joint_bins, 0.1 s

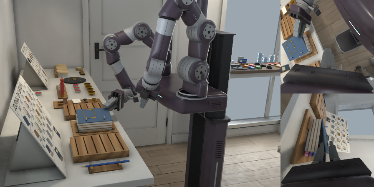R joints 12 40 61 108 -55 -99 58, 370 -69 943, 72 68 -14, 1 19 98, 17. L joints 8 -9 37 139 65 35 -19, 242 97 1006, 3 -52 -85, -77 54 -36, 0. Torso joints 748. Base. Camera 645 1284 1426, -30 -91 -28, -95 30 3

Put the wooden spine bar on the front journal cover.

141 127 129 129 114 134 123 46 128 128 128 128 128 128 128 1 128 128 128 128
